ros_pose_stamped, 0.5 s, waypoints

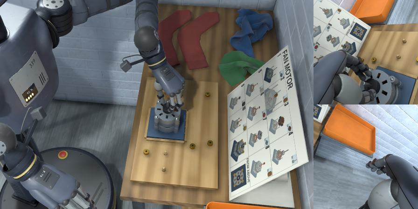R 404 -271 277, 0 0 -100, 100 0 0, 96, tips 15 -12 123, 21 106 124, 4 106 125, -13 107 122, -28 104 102. L 466 180 135, 0 0 -100, -92 38 0, 26, tips 15 -27 125, 23 -67 126, 6 -67 126, -10 -40 66, -21 -39 59. Camera 721 -523 1049, -24 58 -78, 92 38 0
right_pose: {position: {x: 0.4041, y: -0.2708, z: 0.2775}, orientation: {x: -0.707, y: -0.707, z: 0.000, w: 0.000}}
right_gripper: {position: 0.0960}
right_thumb: {thumb_x: 0.0149, thumb_y: -0.0120, thumb_z: 0.1231}
right_index: {index_x: 0.0211, index_y: 0.1056, index_z: 0.1242}
right_middle: {middle_x: 0.0040, middle_y: 0.1063, middle_z: 0.1253}
right_ring: {ring_x: -0.0125, ring_y: 0.1067, ring_z: 0.1216}
right_little: {little_x: -0.0281, little_y: 0.1043, little_z: 0.1022}
left_pose: {position: {x: 0.4657, y: 0.1800, z: 0.1347}, orientation: {x: 0.556, y: -0.831, z: 0.000, w: 0.001}}
left_gripper: {position: 0.0258}
left_thumb: {thumb_x: 0.0150, thumb_y: -0.0267, thumb_z: 0.1247}
left_index: {index_x: 0.0233, index_y: -0.0675, index_z: 0.1258}
left_middle: {middle_x: 0.0060, middle_y: -0.0674, middle_z: 0.1256}
left_ring: {ring_x: -0.0101, ring_y: -0.0401, ring_z: 0.0659}
left_little: {little_x: -0.0214, little_y: -0.0389, little_z: 0.0593}

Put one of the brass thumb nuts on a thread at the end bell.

right_pose: {position: {x: 0.4043, y: -0.2713, z: 0.2771}, orientation: {x: -0.707, y: -0.707, z: 0.000, w: 0.000}}
left_pose: {position: {x: 0.4517, y: 0.0875, z: 0.1241}, orientation: {x: 0.556, y: -0.831, z: -0.001, w: 0.000}}
left_gripper: {position: 0.0288}
left_thumb: {thumb_x: 0.0152, thumb_y: -0.0253, thumb_z: 0.1247}
left_index: {index_x: 0.0233, index_y: -0.0684, index_z: 0.1261}
left_middle: {middle_x: 0.0060, middle_y: -0.0686, middle_z: 0.1256}
left_ring: {ring_x: -0.0102, ring_y: -0.0403, ring_z: 0.0650}
left_little: {little_x: -0.0211, little_y: -0.0389, little_z: 0.0595}
